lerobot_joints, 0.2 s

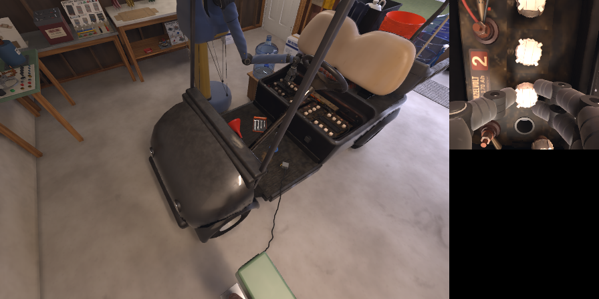R joints 16 16 28 76 40 -99 108, 644 -714 532, 0 0 -100, -100 -1 0, 21, tips 0 -21 176, 15 22 178, -15 21 177. Torso joints 672. Base. Camera -934 -1977 1822, 29 51 -81, 87 -50 0
{"j1.pos": 15.7, "j2.pos": 15.6, "j3.pos": 28.3, "j4.pos": 76.1, "j5.pos": 40.4, "j6.pos": -98.9, "j7.pos": 107.9, "grip.pos": 13, "thumb_x.pos": 0.0, "thumb_y.pos": -21.5, "thumb_z.pos": 176.1, "index_x.pos": 15.2, "index_y.pos": 21.5, "index_z.pos": 177.6, "middle_x.pos": -15.2, "middle_y.pos": 21.5, "middle_z.pos": 177.3, "t1.pos": 671.5, "forward.pos": 0.0, "left.pos": 0.0, "turn_left.pos": 0.0}

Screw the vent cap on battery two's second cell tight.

{"j1.pos": 16.1, "j2.pos": 16.5, "j3.pos": 26.4, "j4.pos": 75.0, "j5.pos": 47.7, "j6.pos": -99.4, "j7.pos": 117.1, "grip.pos": 3, "thumb_x.pos": 0.0, "thumb_y.pos": 4.5, "thumb_z.pos": 164.1, "index_x.pos": 15.2, "index_y.pos": 1.6, "index_z.pos": 169.7, "middle_x.pos": -15.2, "middle_y.pos": 4.1, "middle_z.pos": 170.8, "t1.pos": 671.6, "forward.pos": -0.1, "left.pos": 0.0, "turn_left.pos": 0.0}
